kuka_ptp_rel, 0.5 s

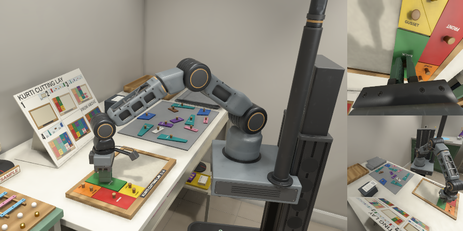R joints -30 47 74 1 59 21, 543 280 39, -2 0 -100, -14 99 0, 10. Torso joints 424. Base. Camera 255 1140 651, 7 -92 -39, -99 -10 5

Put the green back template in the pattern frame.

PTP_REL {A1 -0.03, A2 0.21, A3 -0.08, A4 -0.08, A5 -0.20, A6 0.06}
GRIP(25.3)
